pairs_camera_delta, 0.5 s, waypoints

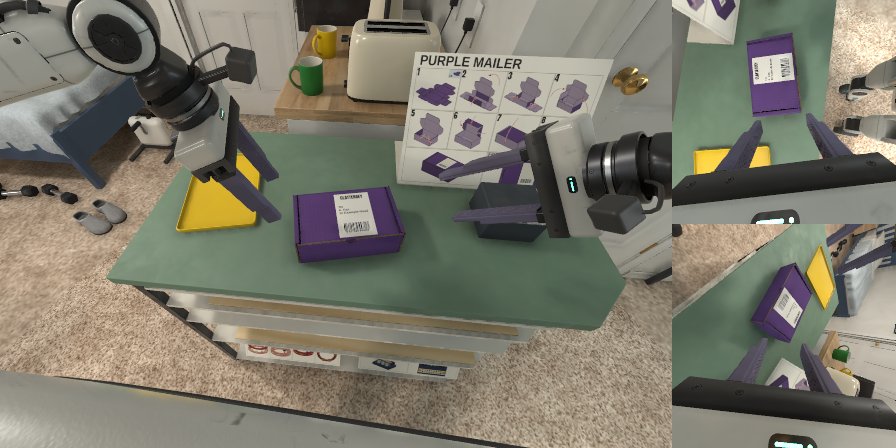R 191 -45 428, -52 4 85, -38 -91 -18, 60. L -110 -51 452, 33 48 81, 16 82 -55, 80. Base. Head 8 52. Camera 504, 0 -62 -79

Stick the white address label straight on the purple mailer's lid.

done
